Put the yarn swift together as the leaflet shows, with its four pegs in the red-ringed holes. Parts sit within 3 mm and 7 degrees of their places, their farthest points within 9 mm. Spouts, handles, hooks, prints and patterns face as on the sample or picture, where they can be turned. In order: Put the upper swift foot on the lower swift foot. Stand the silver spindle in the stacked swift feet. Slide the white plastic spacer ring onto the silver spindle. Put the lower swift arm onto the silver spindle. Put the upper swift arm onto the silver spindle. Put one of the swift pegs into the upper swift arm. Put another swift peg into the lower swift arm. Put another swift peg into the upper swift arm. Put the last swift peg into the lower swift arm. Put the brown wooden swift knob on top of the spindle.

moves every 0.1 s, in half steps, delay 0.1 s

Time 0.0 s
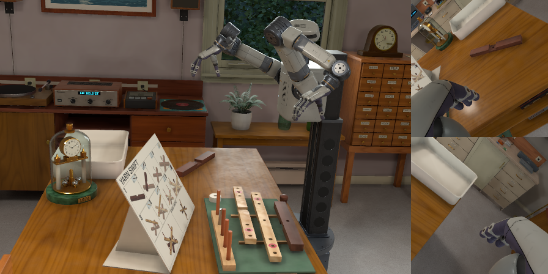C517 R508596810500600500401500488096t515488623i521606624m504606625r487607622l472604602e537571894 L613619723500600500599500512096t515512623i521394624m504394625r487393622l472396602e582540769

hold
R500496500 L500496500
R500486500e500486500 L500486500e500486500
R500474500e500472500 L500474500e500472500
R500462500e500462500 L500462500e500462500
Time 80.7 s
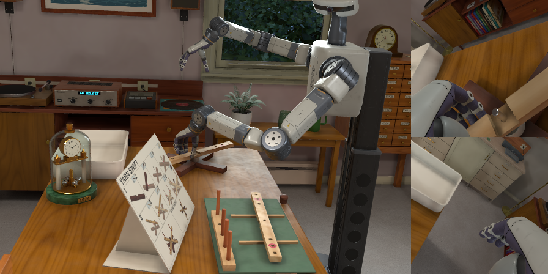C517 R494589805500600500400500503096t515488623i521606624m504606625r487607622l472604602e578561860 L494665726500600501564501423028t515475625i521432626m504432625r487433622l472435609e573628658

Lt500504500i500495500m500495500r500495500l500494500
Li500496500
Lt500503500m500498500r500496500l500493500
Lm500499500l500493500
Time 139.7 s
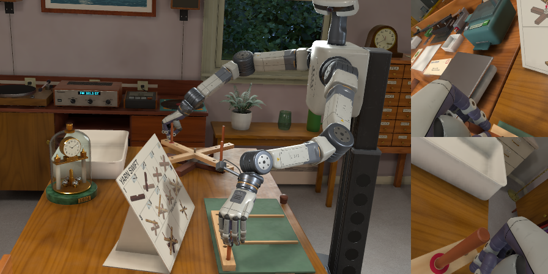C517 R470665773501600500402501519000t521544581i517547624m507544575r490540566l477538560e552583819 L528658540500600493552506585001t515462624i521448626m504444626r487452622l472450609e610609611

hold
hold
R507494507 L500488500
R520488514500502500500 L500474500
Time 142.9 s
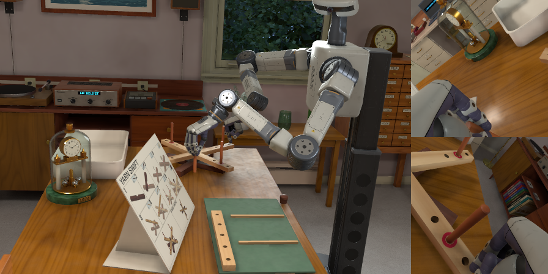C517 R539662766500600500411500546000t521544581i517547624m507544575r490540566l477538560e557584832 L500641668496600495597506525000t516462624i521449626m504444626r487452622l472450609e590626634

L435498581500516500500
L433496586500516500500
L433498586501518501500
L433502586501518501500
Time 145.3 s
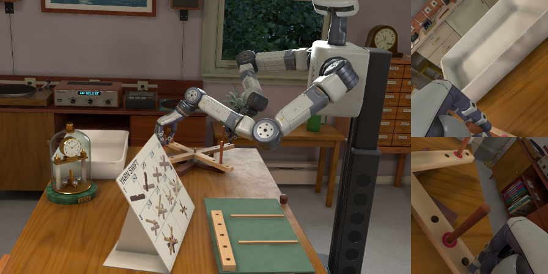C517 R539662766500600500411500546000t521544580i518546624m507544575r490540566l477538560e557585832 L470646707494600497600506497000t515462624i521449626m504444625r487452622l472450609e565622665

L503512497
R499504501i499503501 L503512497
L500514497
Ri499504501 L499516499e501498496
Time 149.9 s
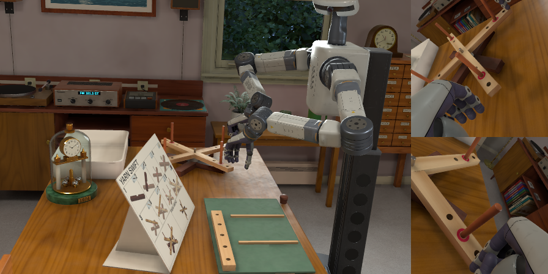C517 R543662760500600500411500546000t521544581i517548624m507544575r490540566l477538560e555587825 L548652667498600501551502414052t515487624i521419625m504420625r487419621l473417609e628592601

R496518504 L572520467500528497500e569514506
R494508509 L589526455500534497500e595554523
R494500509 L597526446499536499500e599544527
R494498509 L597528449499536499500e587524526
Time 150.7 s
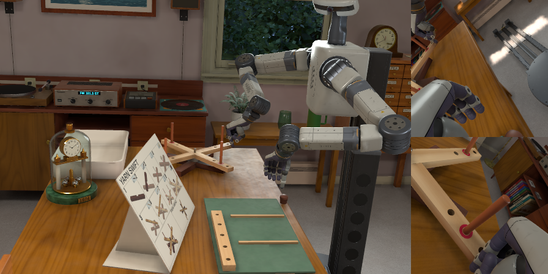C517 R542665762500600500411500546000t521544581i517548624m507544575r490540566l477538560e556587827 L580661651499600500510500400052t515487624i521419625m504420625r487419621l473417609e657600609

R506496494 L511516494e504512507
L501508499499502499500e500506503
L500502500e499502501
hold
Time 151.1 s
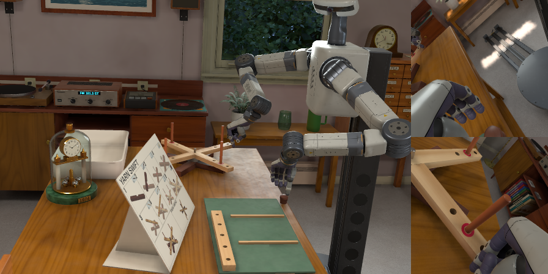C517 R542665761500600500411500546000t521544581i517548624m507544575r490540566l477538560e555588826 L584665648500600500504500400052t515487624i521419625m504420625r487419621l473417609e659603611

Lt500494500i500505500m500505500r500505500l500504500
L499506501
L499514501r500505500l500504500
L499526501i500501500m500501500l500503500
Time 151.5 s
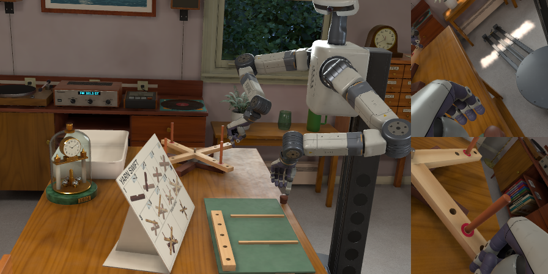C517 R543665761500600500411500546000t521544581i517548624m507544575r490540566l477538560e555587826 L584666649500600500504500400045t515483624i521423625m504423625r487422622l473420609e659603611

L500534500t500492499i500504500m500502499r500506500l500506500
L500530500t500497500m500505500r500505500l500504500
L500520500t500497500i500504500r500505500l500504500
L500510500t500498501i500504501m500504501r500505500l500504500
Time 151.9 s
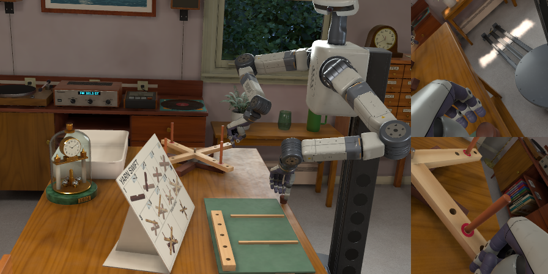C517 R542665761500600500411500546000t521544581i517548624m507544575r490540566l477538560e555587826 L584672649500600500504500400035t515477624i521427625m504426625r487428622l473426609e658605612

Li500504500m500505500r500505500l500504500
Lt500497500i500505500m500505500r500505500l500504500
L500500500t500495500i500506500m500506500r500505500l500505500
Lt500495500m500505500r500505500l500505500
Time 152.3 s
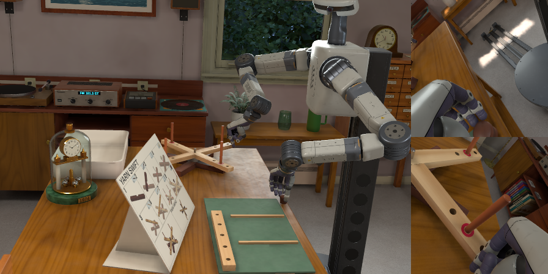C517 R542665761500600500411500546000t521544581i517548624m507544575r490540566l477538560e555587826 L583673649500600500504500400028t515475625i521432625m504433625r487434622l473430609e658605612

Lt499500500i500502500m500501500r500505500l500505500
Lt500492498i499503499m500502499r500503500l500504500
L500502500t501483495i499507497m501504498
L500500500t502477493i499510497m501506498
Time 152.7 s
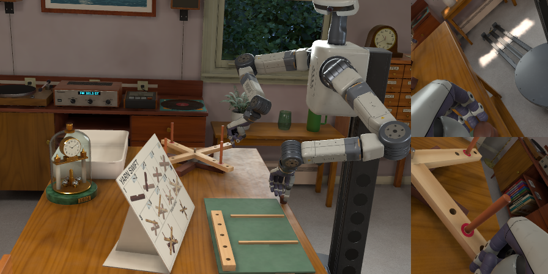C517 R542665761500600500411500546000t521544581i517548624m507544575r490540566l477538560e555587826 L584673649500600500504500400025t515475625i521434626m504435626r487439622l473436609e658605612

L500490500
L499474501t501485496i500509498r500501500l500502500
L483454506500498500500t501487496m500507497
L465438513500496500500
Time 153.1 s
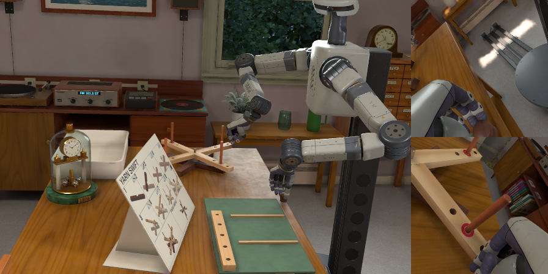C517 R542665761500600500411500546000t521544581i517548624m507544575r490540566l477538560e555587826 L583670649500600500504500400023t515472624i521434625m504434626r487440622l472437609e658605611

L438440521500494500500e442480471
L417454528500494500500
L413472527t501484496
L420482525500496500500t502482495i499510497e408464474
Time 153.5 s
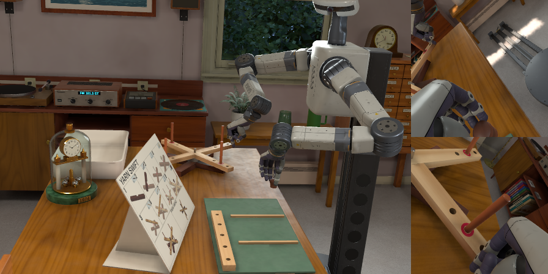C517 R543665761500600500411500546000t521544581i517548624m507544575r490540566l477538560e555588826 L571659653500600500507500400023t515472624i521435625m504435625r487441622l472439609e646601606

L427488524501494501500t502480494i499511496m501507497e418470484
L431492522501494501500e432508501
L431494522t502480494i499512497m501508498e444560523
L428494525500496500500t502483495i500510498m500507498e444578535
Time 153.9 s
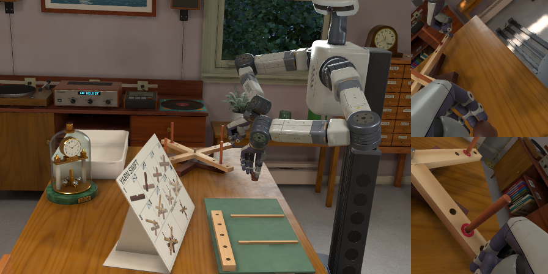C517 R542665761500600500411500546000t521544581i517548624m507544575r490540566l477538560e555588826 L555656658500600500511500401022t515472624i521435625m504435625r487441622l472439609e628597603

L418492535500494500500t501486496i500508498m500506498
L409490545
L405488555500496503500
L409488562500494503500t501485496i499509497
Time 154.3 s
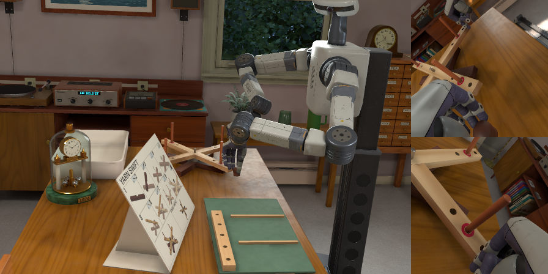C517 R542665761500600500411500546000t521544581i517548624m507544575r490540566l477538560e555588826 L538654665501600500514500401023t515472624i522435625m504434626r487441622l472439609e613612612

L416490569499494501500
L423490576499494501500t501483495i499510497m500507497
L430488583501494501500t502481494i499511497m500508497
L437488587501494501500t502480494i499512497
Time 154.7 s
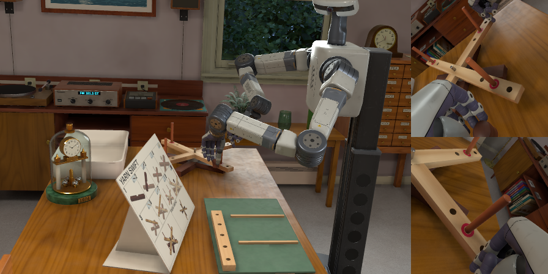C517 R542665761500600500411500546000t521544581i517548624m507544575r490540566l477538560e555588826 L520652680500600500518499402022t515472624i521435625m504435626r487441622l472439609e593619625

L445490594499494501500
L453492597499494501500
L457490601501494501500
L462490602501492501500t501483495i500510497m501507498
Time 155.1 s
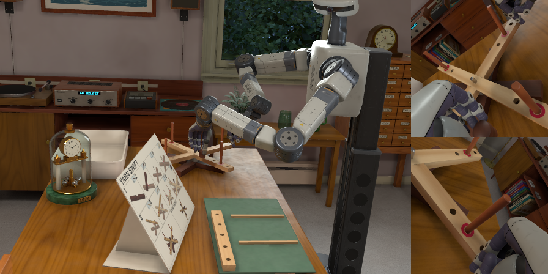C517 R542665761500600500411500546000t521544581i517548624m507544575r490540566l477538560e555588826 L507650700500600499522499403022t516472624i521435626m503435625r487441622l472439609e579621639

L463492601t501485496i500509497m501506498
L465494602499494501500t501483495i500510497m501507498
L469498598500494500500t501485496i499509497
L477504584501494501500t501483495i499510497
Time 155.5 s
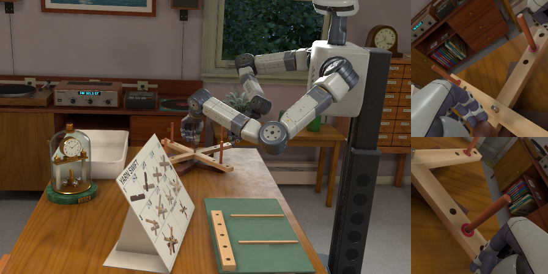C517 R542665761500600500411500546000t521544581i517548624m507544575r490540566l477538560e555588826 L499648722500600499527499404022t515472624i522435625m504435626r487441622l472439609e568621655

L491514550t501481494i499511497m501508497
L503518517t501480494i499512497
L508514500t501483495i499510497m500507497
Lt501486497i499508498
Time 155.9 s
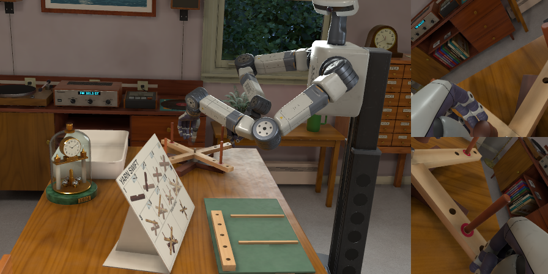C517 R542665761500600500411500546000t521544581i517548624m507544575r490540566l477538560e555588826 L497651734500600500529500404022t515472624i521435625m504435626r487441622l472439609e565621664

L500500500
Lm501506498
L500500500t501485496
L507500496
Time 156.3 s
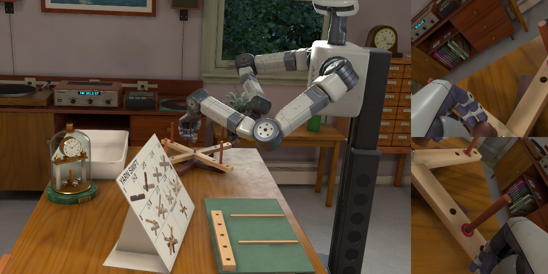C517 R542665761500600500411500546000t521544581i517548624m507544575r490540566l477538560e555588826 L497651734500600500529500404023t515473625i521435626m503435625r487441622l472439609e565622663

L513502493
L515502493
L514504494
L510506496
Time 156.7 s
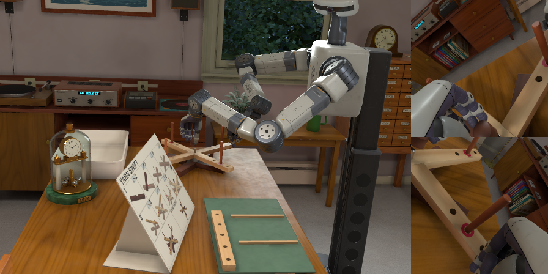C517 R542665761500600500411500546000t521544581i517548624m507544575r490540566l477538560e555588826 L499652732500600500529500404023t515473624i521435626m504435626r487441622l472439609e567623662

L504508499
L501512499
L500516500
L500512500
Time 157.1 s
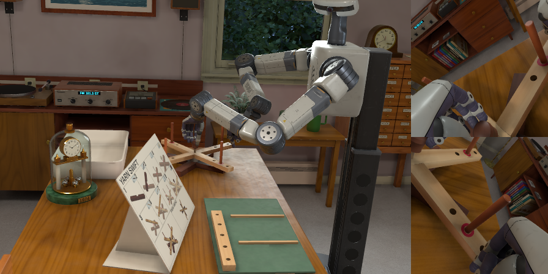C517 R542665761500600500411500546000t521544581i517548624m507544575r490540566l477538560e555588826 L501654732500600500529500404023t515473624i521435626m504435626r487441622l472439609e568624661

hold
Lt501483495i500510497
Lt501481494m500507497
Lt502479493i500512496m500508497
L500508500
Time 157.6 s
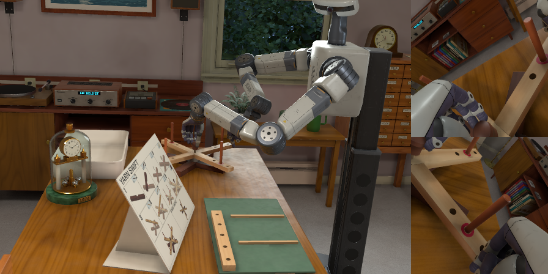C517 R543665761500600500411500546000t521544581i517548624m507544575r490540566l477538560e555588826 L500654732500600500529500404022t515472624i521435625m504435626r487441622l472439609e568624661

L500514500
L501518499
L501520499
L500522497
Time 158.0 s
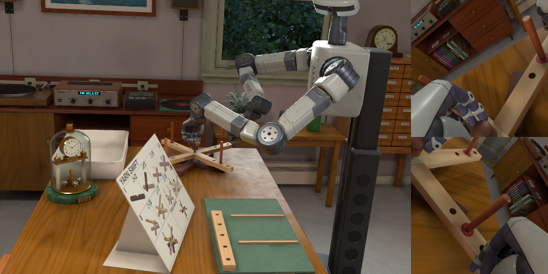C517 R543664761500600500411500546000t521544581i517548624m507544575r490540566l477538560e555588826 L501655732499600500529501404022t515472624i522435625m503435625r487441622l472439609e569624661

L500526497
L500528497
L500530497
L500532497
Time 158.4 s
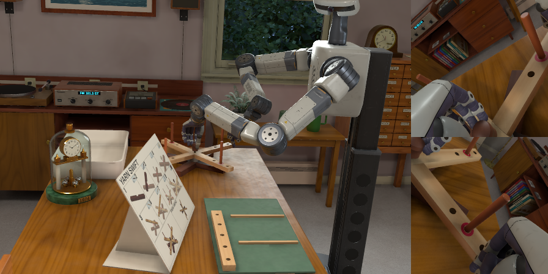C517 R543664761500600500411500546000t521544581i517548624m507544575r490540566l477538560e555588826 L501657732499600501529501404022t515472624i522435625m503435625r487441622l472439609e569625661

hold
hold
hold
L501510499
L500500500t501484496i499508498m501505499
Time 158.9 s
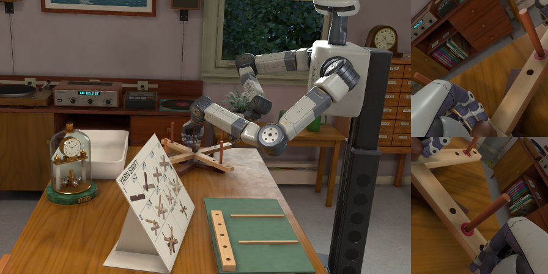C517 R543664761500600500411500546000t521544581i517548624m507544575r490540566l477538560e555588826 L501658732499600501529501404022t515472624i522435625m503435625r487441622l472439609e570625661

L499498501t500495499i500503499m500502499
Lt500501500i500499500m500499500r500499500l500499500
Lt500503500i500497500m500497500r500496500l500496500
Lt500504500i500495500m500495500r500494500l500494500
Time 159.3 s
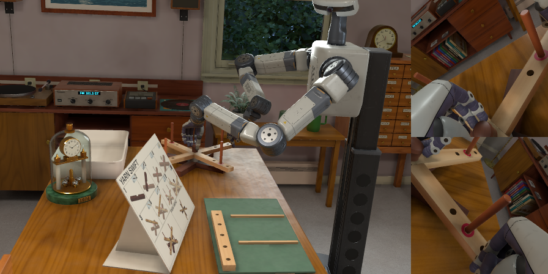C517 R542665761500600500411500546000t521544581i517548624m507544575r490540566l477538560e555588826 L501658732500600500529500404024t515474624i522434625m503435625r487440622l472439609e569625661

Lt500505500i500494500m500494500r500490500l500490500
Lt500503500i500496500r500491500l500490500
Lt500501500m501498500
Li499500500r500497500
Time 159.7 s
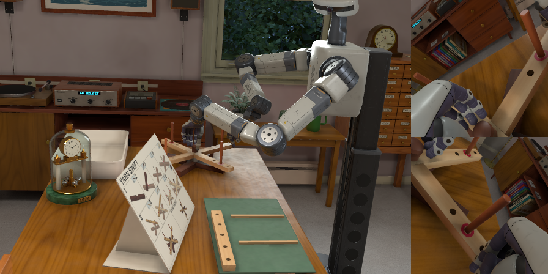C517 R542665761500600500411500546000t521544581i517548624m507544575r490540566l477538560e555588826 L501658732500600500529500404035t515478624i522428625m503428625r487431622l472429610e569625661

hold
hold
L500490500t500504500i500496500m500496500r500495500l500495500
L500478500
L500468497t500504500i500496500
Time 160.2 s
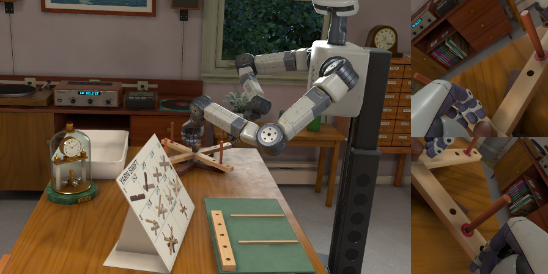C517 R542665761500600500411500546000t521544581i517548624m507544575r490540566l477538560e555588826 L501657732500600500529500404036t515479624i521428625m504427625r487427622l472425610e569625661

L501466490
L501474476
L501486465
L501496465
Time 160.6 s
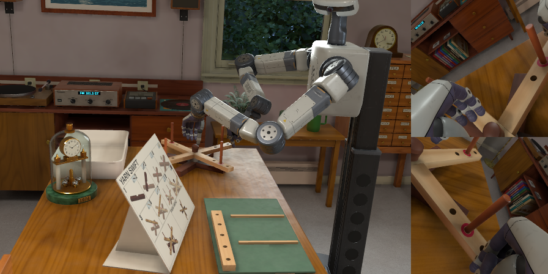C517 R542665761500600500411500546000t521544581i517548624m507544575r490540566l477538560e555588826 L501650730500600500529500404043t515482624i521424625m504424625r487423622l472421610e568623659

L501500473
L501502487
hold
hold
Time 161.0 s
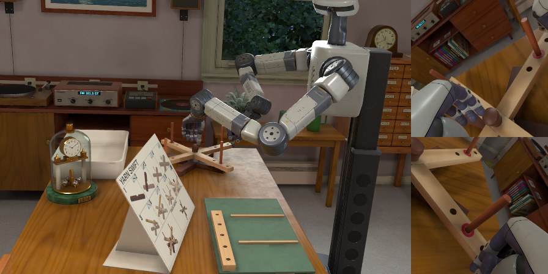C517 R542665761500600500411500546000t521544581i517548624m507544575r490540566l477538560e555588826 L501650724500600500529500404043t515483624i521424625m504424625r487423622l472421610e569623655

hold
L499506501
L499514504
L500516503
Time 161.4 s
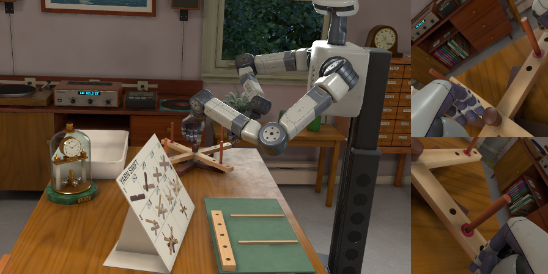C517 R542665761500600500411500546000t521544581i517548624m507544575r490540566l477538560e555588826 L501650724500600500529500404043t515483624i521424625m504424625r487423622l472421610e569623655

L501512501
L500510500
L499512499
L500514497
